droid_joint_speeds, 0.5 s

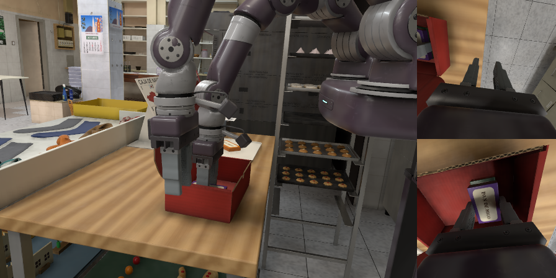R joints -40 53 29 70 -1 27 45, 400 97 45, 0 -1 -100, 6 100 -1, 54. L joints 18 36 21 103 -4 24 -18, 402 306 136, -6 1 -100, 6 100 0, 34. Torso joints 811. Base. Camera 237 790 347, 22 -94 -25, -97 -24 4

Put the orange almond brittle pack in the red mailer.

[0.00, -0.06, 0.01, 0.05, 0.00, -0.01, 0.00, 0.17, 0.00, 0.00, 0.00, 0.00, 0.00, 0.00, 0.00, 0.64, 0.000, 0.000, 0.000, 0.000]
